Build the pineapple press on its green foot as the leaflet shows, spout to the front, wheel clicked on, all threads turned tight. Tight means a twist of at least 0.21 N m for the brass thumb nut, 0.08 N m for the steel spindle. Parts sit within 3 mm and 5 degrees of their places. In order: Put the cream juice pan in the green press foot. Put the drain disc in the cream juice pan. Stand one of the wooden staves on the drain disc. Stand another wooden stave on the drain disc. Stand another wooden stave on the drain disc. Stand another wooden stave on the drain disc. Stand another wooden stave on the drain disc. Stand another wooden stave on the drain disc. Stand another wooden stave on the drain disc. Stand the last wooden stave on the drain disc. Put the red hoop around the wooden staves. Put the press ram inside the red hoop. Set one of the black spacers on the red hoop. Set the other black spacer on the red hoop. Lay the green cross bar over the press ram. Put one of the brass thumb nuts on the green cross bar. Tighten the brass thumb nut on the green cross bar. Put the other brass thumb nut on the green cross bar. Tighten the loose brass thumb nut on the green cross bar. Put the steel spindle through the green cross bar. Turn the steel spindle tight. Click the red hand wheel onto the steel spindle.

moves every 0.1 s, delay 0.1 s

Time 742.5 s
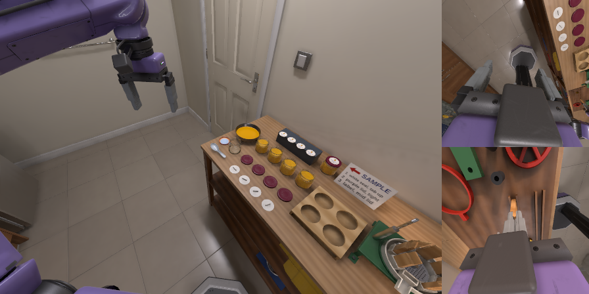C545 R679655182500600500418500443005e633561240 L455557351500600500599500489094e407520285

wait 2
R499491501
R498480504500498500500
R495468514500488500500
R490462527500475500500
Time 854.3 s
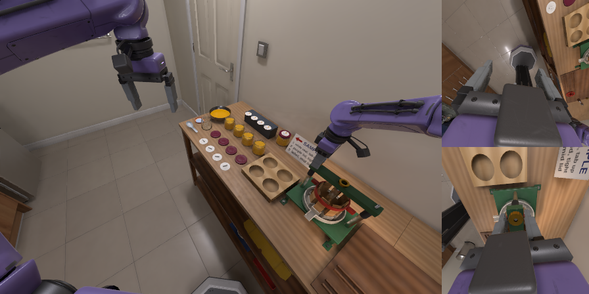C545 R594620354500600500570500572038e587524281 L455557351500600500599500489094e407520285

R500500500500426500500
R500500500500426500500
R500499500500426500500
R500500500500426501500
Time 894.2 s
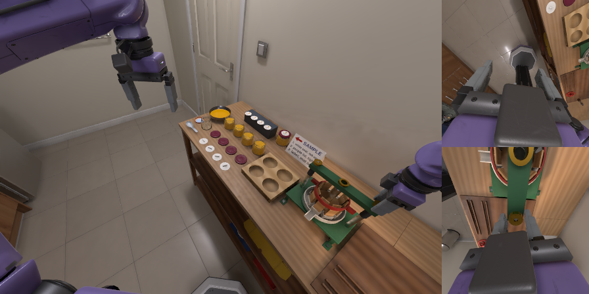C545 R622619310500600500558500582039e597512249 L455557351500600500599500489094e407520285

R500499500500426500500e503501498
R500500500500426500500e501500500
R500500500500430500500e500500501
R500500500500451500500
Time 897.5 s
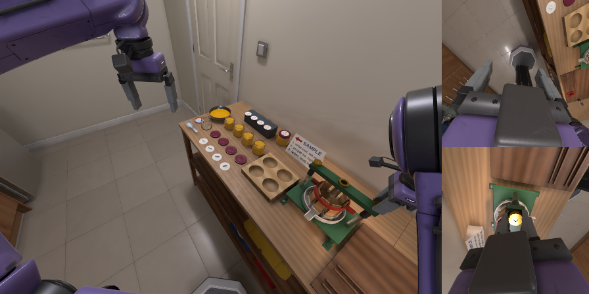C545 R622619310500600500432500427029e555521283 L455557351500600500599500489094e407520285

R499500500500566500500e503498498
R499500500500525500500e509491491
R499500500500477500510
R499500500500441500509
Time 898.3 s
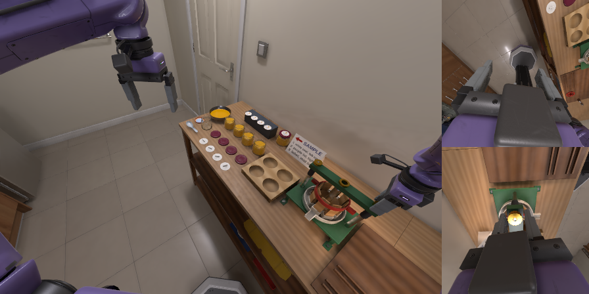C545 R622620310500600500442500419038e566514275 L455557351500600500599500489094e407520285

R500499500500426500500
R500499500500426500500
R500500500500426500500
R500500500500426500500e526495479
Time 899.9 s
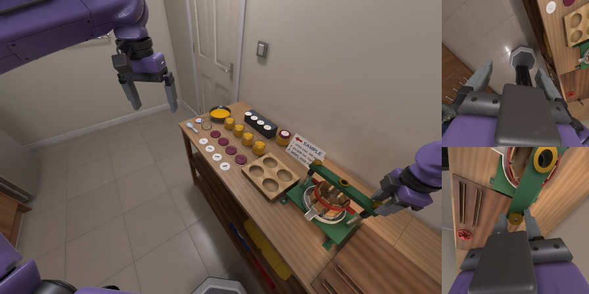C545 R622619310500600499517501599038e598513249 L455557351500600500599500489094e407520284

R500500499500430500500e503501497
R500500499500451500500
R500500500500475500500
hold
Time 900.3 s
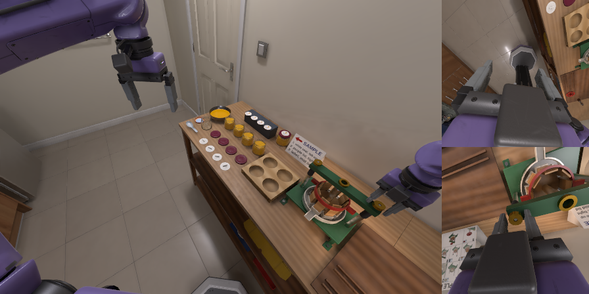C545 R622619310500600499449501586038e599513248 L455557351500600500599500489094e407520285

R500500500500499500500
hold
R500500500500504500488
R500500500500525500500
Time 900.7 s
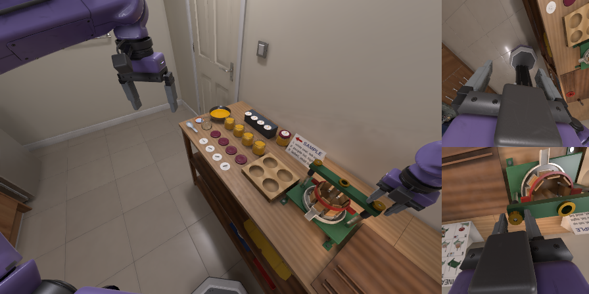C545 R622619310500600500443501582038e600513248 L455557351500600500599500489094e407520284

R500500500500549500500e474491520
R500500500500567500500
R500500500500573499496
R500500500500574499500
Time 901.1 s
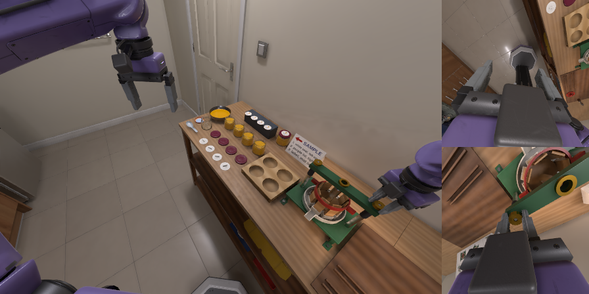C545 R622619310500600500497500600029e593511253 L455557351500600500599500489094e407520284

R500500499500574499500
R500500499500574499500
R500500499500574499500e466502527
R500500499500574499500
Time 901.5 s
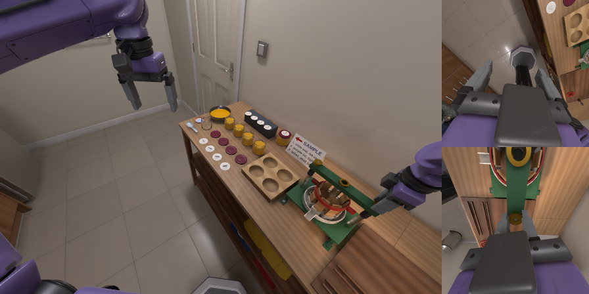C545 R622619310500600500576500565029e581509261 L455557351500600500599500489094e407520284

R499500499500574500500
R499500499500574500500
R499500499499574500500e472511524
R499500499499574500500
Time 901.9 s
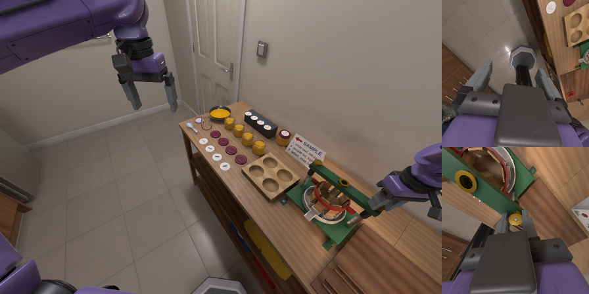C545 R622619310500600500598500481029e571511270 L455557351500600500599500489094e407520284

R499500499499574500500
R499500499500574499500
R499500499500574499500e478514518
R499500499500574499500
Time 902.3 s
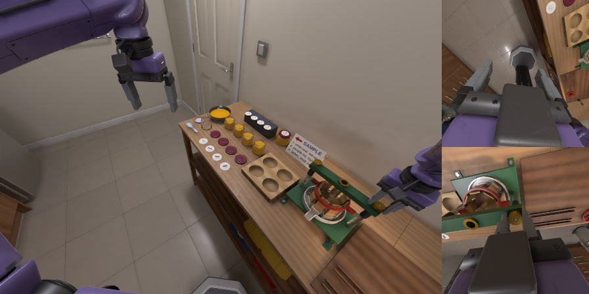C545 R622619310500600500546500411029e563515277 L455557351500600500599500489094e407520284

R499500499500574500500
R498500499500574500500
R498500500500574500500e492507508
R499500500500574500500e497503503
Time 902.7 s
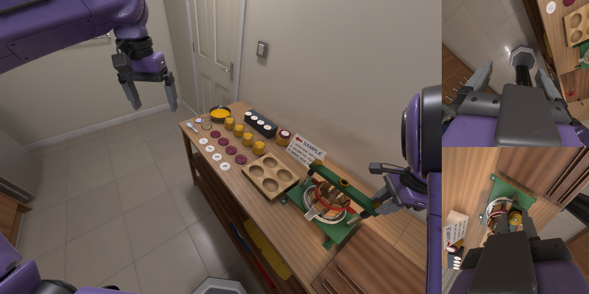C545 R622619310500600500459500409029e557520282 L455557351500600500599500489094e407520284

R499500500500574500500e499501502
R499500500500575500500e501499499
R499500500500566500500
R499500500500525500500
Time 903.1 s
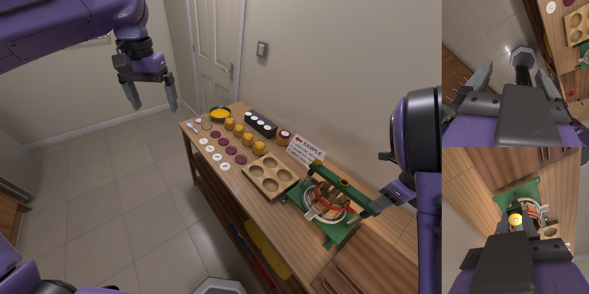C545 R623620310500600500403500475029e556521283 L455557351500600500599500489094e407520285

R499500500500477500510
R499500500500441500509
R499500500500427500500
R500500500500425500500
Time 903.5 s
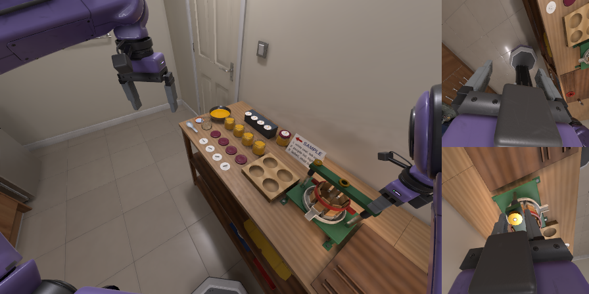C545 R622620310500600500412500453038e558519281 L455557351500600500599500489094e407520284

R500500500500425500500e519488484
R500500500500426501500
R500500500499426500500
R500500500499426500500
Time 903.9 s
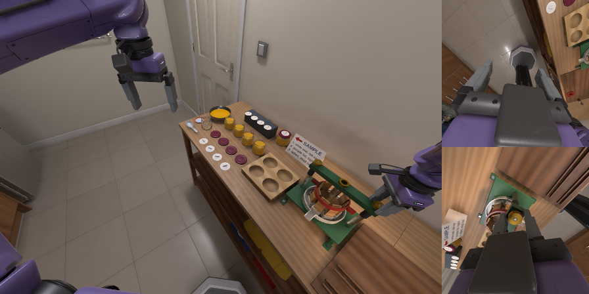C545 R622620310500600500483500401038e564514276 L455557351500600500599500489094e407520285

R500499500500426500500
R500499500500426501500
R500499500500426501500
R500500500500426500500
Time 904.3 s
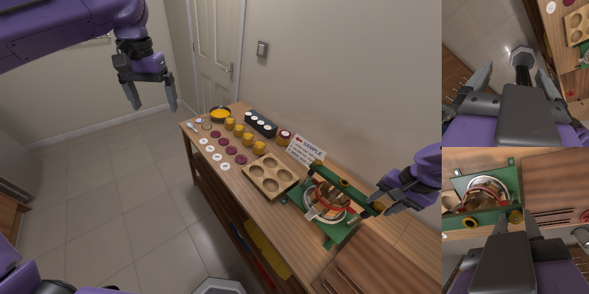C545 R622619310500600500574500433038e576510266 L455557351500600500599500489094e407520285

R500500500500426500500
R500500500500426500500
R500500500499426500500
R500500500500426500500
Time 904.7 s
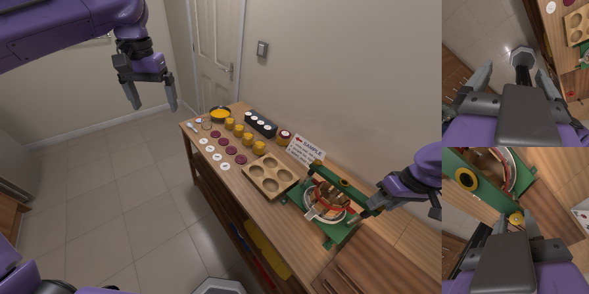C545 R622620310500600500599500516038e587510257 L455557351500600500599500489094e407520285

R500500500500426500500
R501500500500426500500e528508479
R500500500500426500500e518506487
R500500500500426500500e509503494
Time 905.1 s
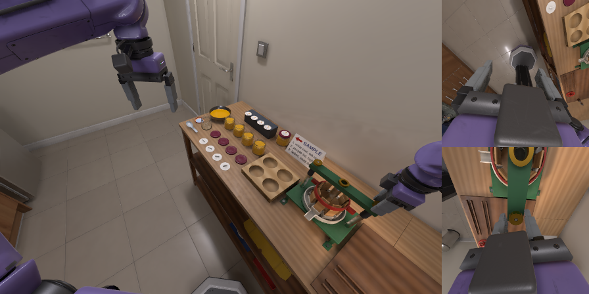C545 R622620310500600500558500581038e596512251 L455557351500600500599500489094e407520285

R499500500499426500500e505502497
R500500500499426500500e503502497
R500499500500430500500e500500499
R501499500500451500500
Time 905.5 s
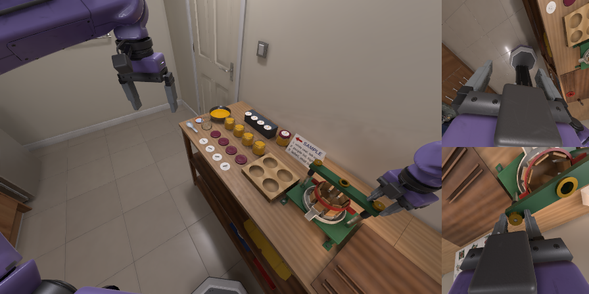C545 R622619310500600499463501593038e599513249 L455557351500600500599500489094e407520284

R500500499500475500500e498498501
R500500499500492500500
hold
hold
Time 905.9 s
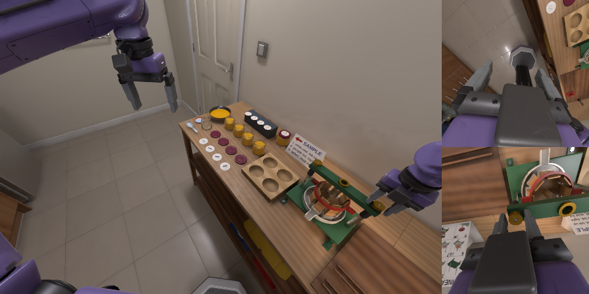C545 R622620310500600500443501582038e598513249 L455557351500600500599500489094e407520285

R500500500500524500488
R500500500500548500500
R500500500500566500500
R500500500500571500500
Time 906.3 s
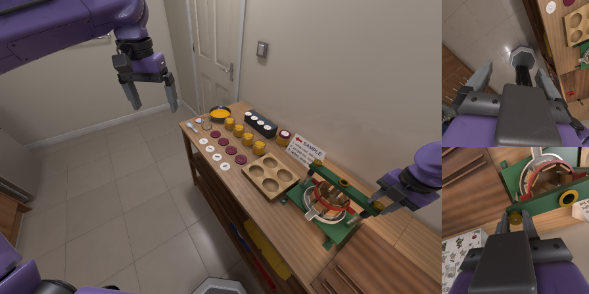C545 R622620310500600500472500596030e595512251 L455557351500600500599500489094e407520285

R500500500500571499496e464495528
R500500500500571499500
R500500499499570499500
R500500499500571499500
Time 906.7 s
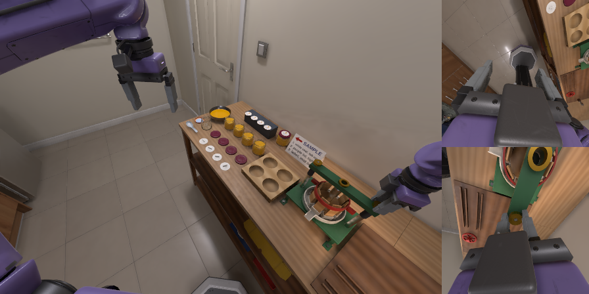C545 R622620310500600500555500583029e584510260 L455557351500600500599500489094e407520284

R500500499500570499500
R500500499500570500500e470507525
R499500499500570500500
R499500499499571500500
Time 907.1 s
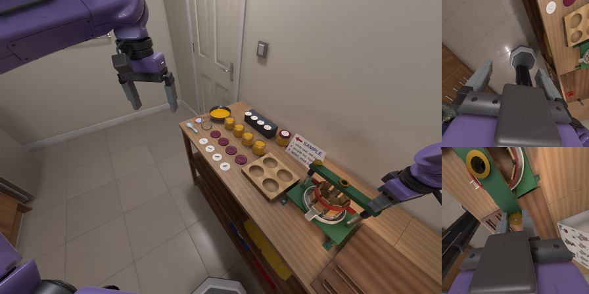C545 R622620310500600500599500514029e574511268 L455557351500600500599500489094e407520284

R499501499499571500500
R499501499499570500500
R499501499500570499500
R499501499500570499500e478513518
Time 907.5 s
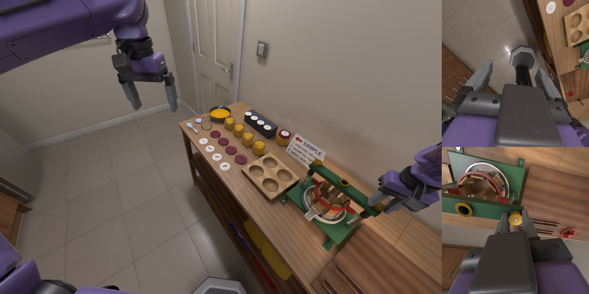C545 R623620310500600500575500434029e565514275 L455557351500600500599500489094e407520284

R498501499500571499500
R498501499500568500500
R498501499500555500500
R498500499500539501500
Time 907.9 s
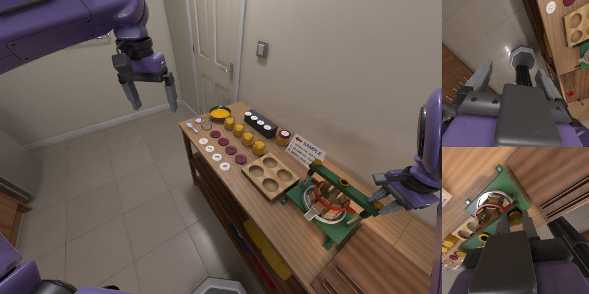C545 R622620310501600500494500400029e557519281 L455557351500600500599500489094e407520285

R498500499500528500500e494507507
R498500500500524500500
R498500500500523500500
R498500500500526500500e501501500
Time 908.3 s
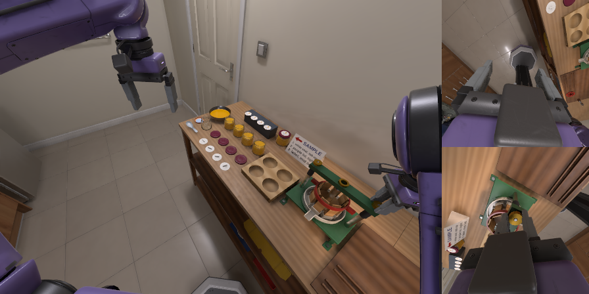C545 R622620310501600500462500408029e555521284 L455557351500600500599500489094e407520285

R498501500500539501500
R498501500500554500500e504498498
R498501500500565500500
R499500499500567500500e503497498
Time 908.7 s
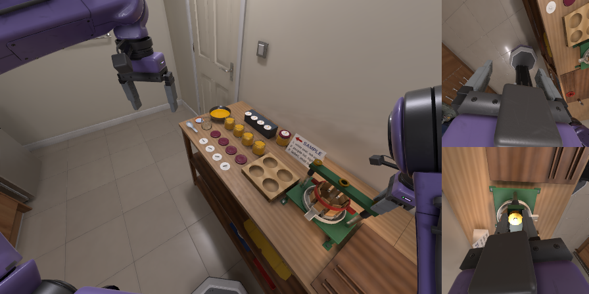C545 R622620311501600500418500443029e556521283 L455557351500600500599500489094e407520284

R500500498500555500500
R500500499500482500500e500499499
hold
hold
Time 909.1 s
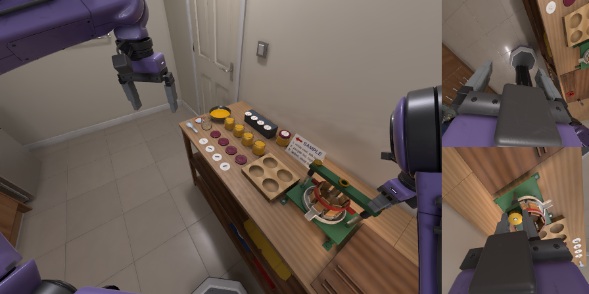C545 R622620310500600500407500464030e556521283 L455557351500600500599500489094e407520285

R499499501500488500500
hold
R499499500500503500490
R500499500500510500500
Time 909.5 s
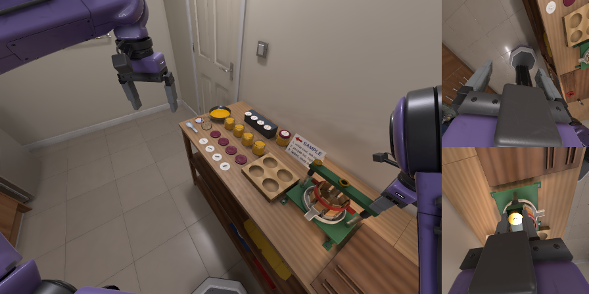C545 R622620311501600500416500446029e556521283 L455557351500600500599500489094e407520285

R500499500500517500500e502498498
R500499500500521500500
R499499500501519500500
R499499500501513500500
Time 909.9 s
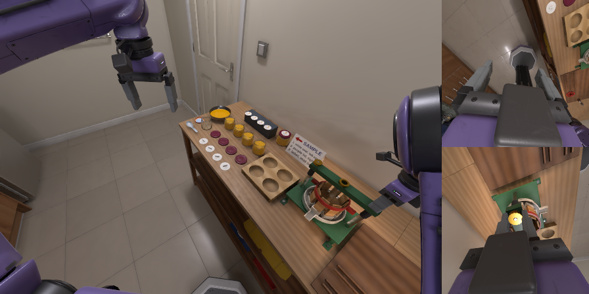C545 R622620311501600499407500464029e556521283 L455557351500600500599500489094e407520284

hold
hold
hold
R500499499500502500512
hold
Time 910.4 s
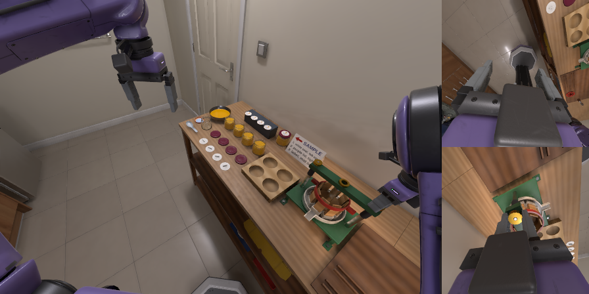C545 R622620311500600500405500468029e556521283 L455557351500600500599500489094e407520284

hold
R499500500
hold
hold
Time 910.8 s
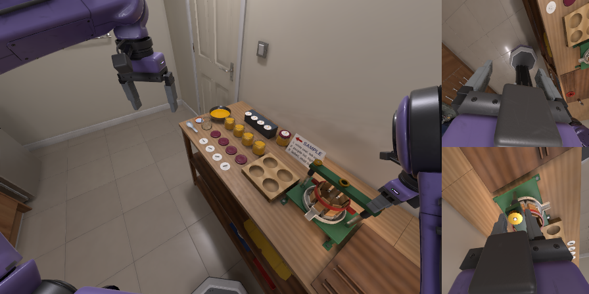C545 R622619311501600500405501470041e556521283 L455557351500600500599500489094e407520285

hold
hold
R501491499
R501483498500500500503
R503475493500502500500
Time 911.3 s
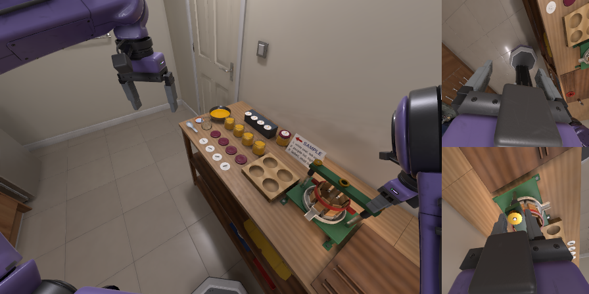C545 R622619311500600500405500470041e556521283 L455557351500600500599500489094e407520285

R506475485500504500500
R511481471500507500500
R517490458500510500500
R522501445500513500500
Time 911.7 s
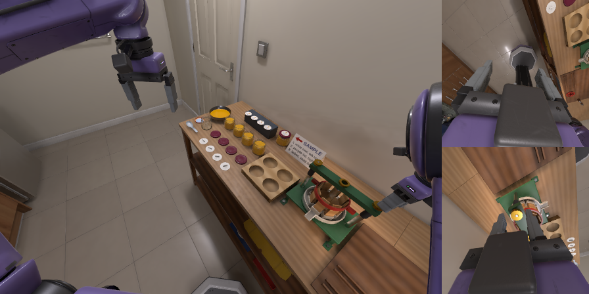C545 R625610304501600500403501475044e555516278 L455557351500600500599500489094e408520284

R526510436499515500500
R528515431499518500500
R528517429499520500500
R528517429500521500500e538500496
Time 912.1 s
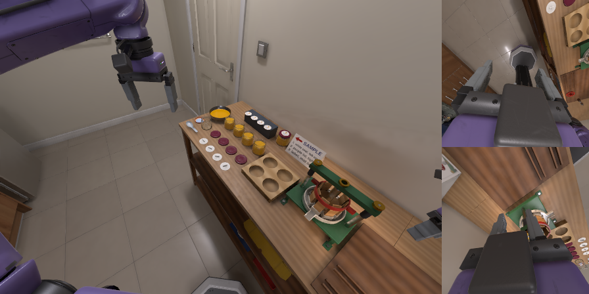C545 R633613286500600500400500491044e561514275 L455557351500600500599500489094e407520285

R528518428500521500500
R529518428499521499500
R529518428499521499500
R529518428499520499500
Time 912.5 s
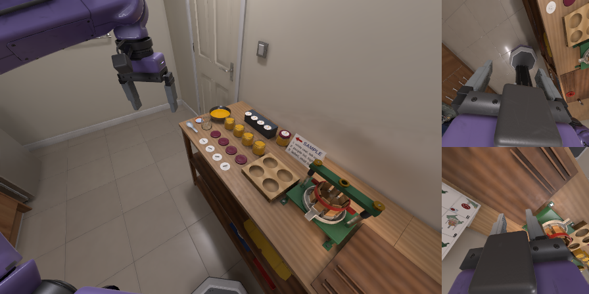C545 R642619261500600501401500516044e576514273 L455557351500600500599500489094e407520285

R529518428499520500500
R529518427499521500500
R529517427499521500500
R529517427499521499500
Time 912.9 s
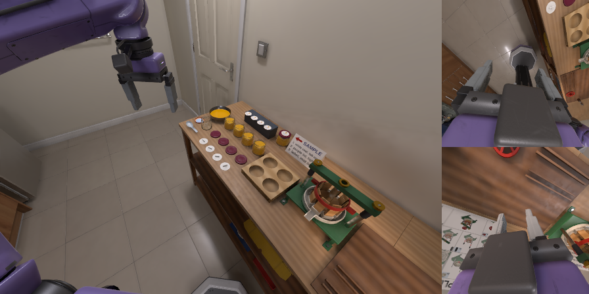C545 R652625236500600500408499540044e594517265 L455557351500600500599500489094e407520285

R530517428499521499500
R530518428499521499500
R530518428499521499500e543534465
R529518428499521499500e542542469
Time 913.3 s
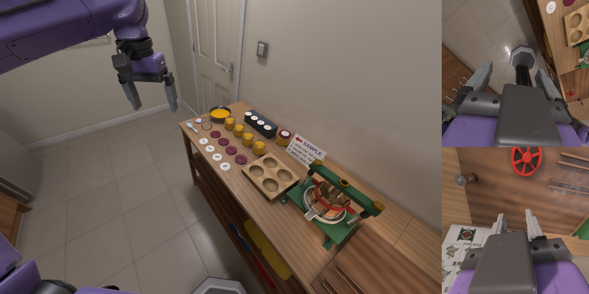C545 R664632208499600500423499564044e615527250 L455557351500600500599500489094e407520285

R529518430499520499500e538546469
R526521438499517499500e534549471
R521524449500514499500e526545472
R514524467
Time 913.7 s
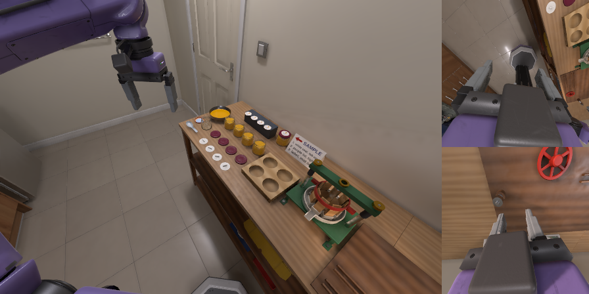C545 R673639185499600500440499580044e627544240 L455557351500600500599500489094e407520285

R508521482
R504513494
hold
R500501500499500499500
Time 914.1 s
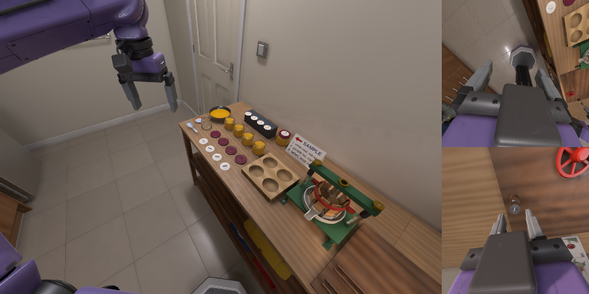C545 R675645179499600500444499583044e630549236 L455557351500600500599500489094e407520285

R500500500
hold
hold
hold
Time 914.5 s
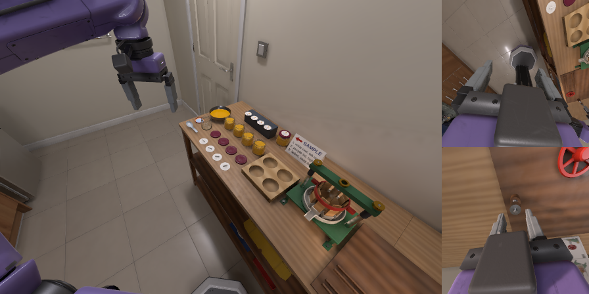C545 R676646178500600500444500583044e630549236 L455557351500600500599500489094e407520285

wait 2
R499507500
R499514500501501500500
R499524500e505516498
R500527500e506520498
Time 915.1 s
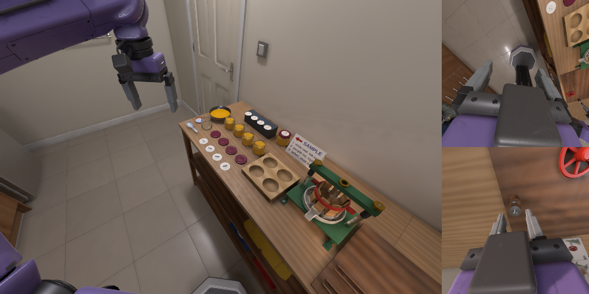C545 R675648178500600500445500583044e630550235 L455557351500600500599500489094e407520285

R500526499e505518497
R500520499
R500512500
hold
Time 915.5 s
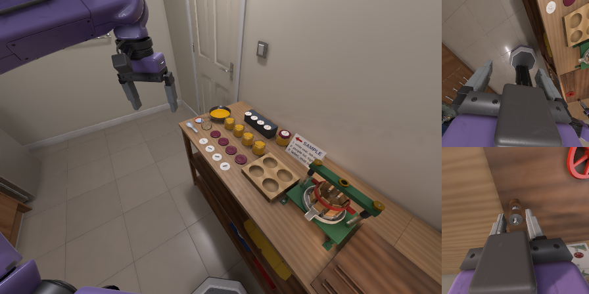C545 R675657178500600500445500583044e632557234 L455557351500600500599500489094e407520285

hold
R500499500500500500460
R500499500500500500460
R500500500500500500460
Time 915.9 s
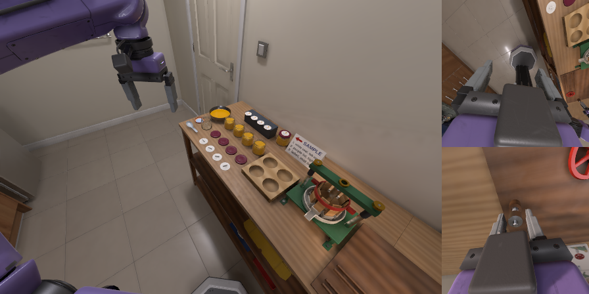C545 R675658178500600500445500583030e632557234 L455557351500600500599500489094e407520285

R500500500500500500490
R500500500500500500490
R500500500500500500490
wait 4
R500491500
R500479500
R499458503
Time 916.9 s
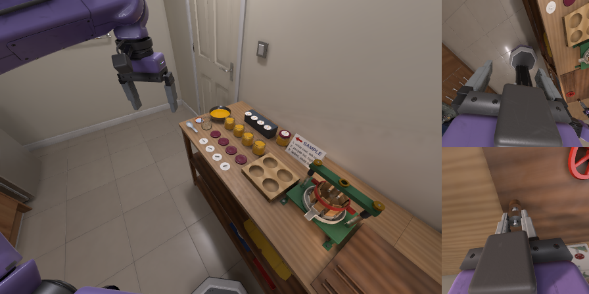C545 R675657178500600501445500583027e632557234 L455557351500600500599500489094e407520285

R497444509500497500500
R494444521500483500500
R491455533500466500500
R489469544500451501500
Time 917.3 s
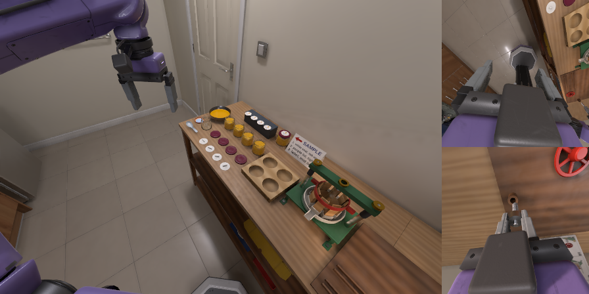C545 R674639183501600500437500577027e627544243 L455557351500600500599500489094e407520285

R489477550499444501500
R488481553500441501500
R487482554500441501500
R486481554500441501500e471474528
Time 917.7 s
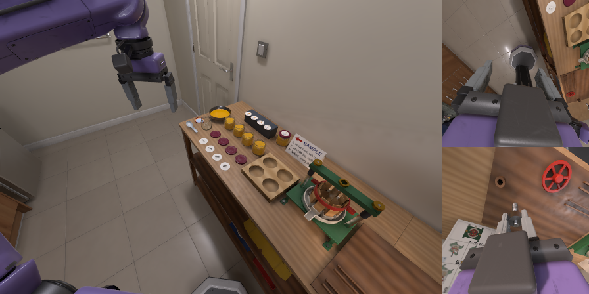C545 R670631199500600500403500522027e618533253 L455557351500600500599500489094e407520284

R486481554500441501500e469476527
R487482553500441501500e468477523
R487482554501441501500e467477518
R486482554501441501500e466478515
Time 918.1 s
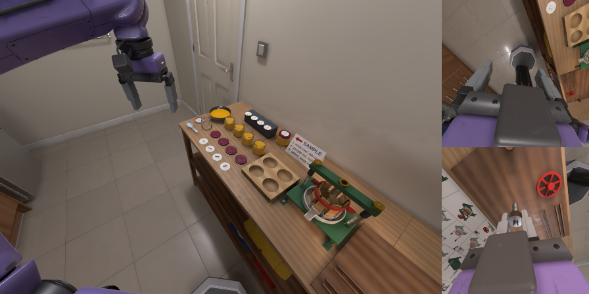C545 R666625218500600499411499454027e607525261 L455557351500600500599500489094e407520284

R485482553501441500500e465479513
R484482552500441500500e464480509
R483482552500441500500e464480506
R481482551500441501500e465481502
